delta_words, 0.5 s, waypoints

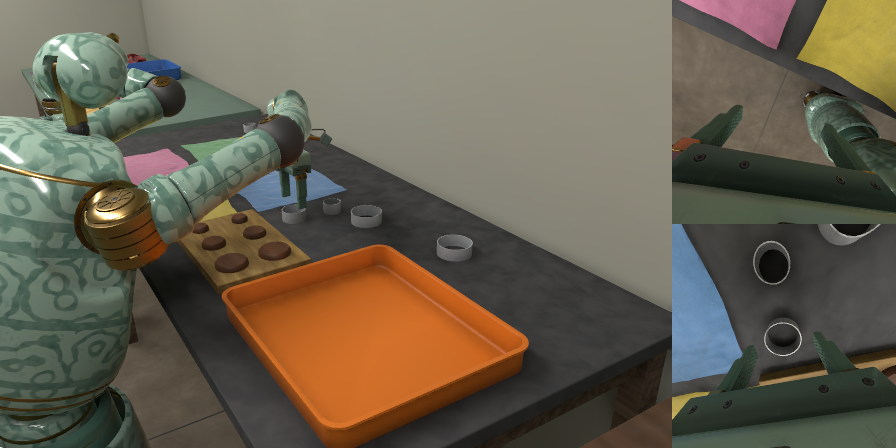R -121 550 1366, 0 100 0, 48 0 -88, 78. L -683 473 1488, 0 100 0, 64 0 -77, 110. Base. Camera 606, -2 41 91, 100 4 0

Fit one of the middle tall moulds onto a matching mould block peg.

R left 1 down 41 away 1 tipaway 0 L right 0 B500500500
